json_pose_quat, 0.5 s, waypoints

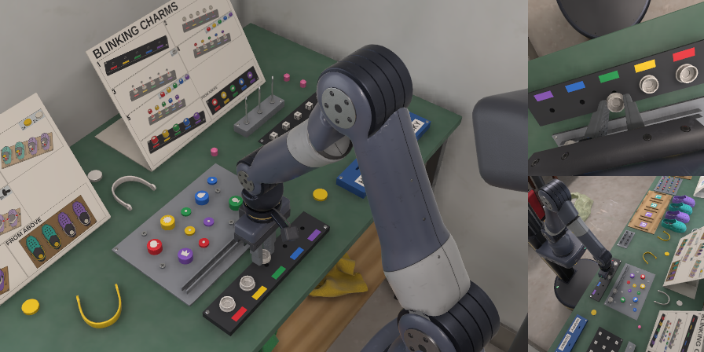R 442 -56 848, -1 0 -100, 0 100 0, 26. Base. Camera -52 570 1874, 43 -55 -71, -79 -62 0
{"arm": {"position": [0.442, -0.056, 0.848], "rotation": [0.007, 0.000, -1.000, -0.002], "gripper": 0.026}, "base": [0.000, 0.000, 0.000]}

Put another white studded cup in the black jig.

{"arm": {"position": [0.435, -0.056, 0.845], "rotation": [0.009, 0.000, -1.000, -0.002], "gripper": 0.020}}
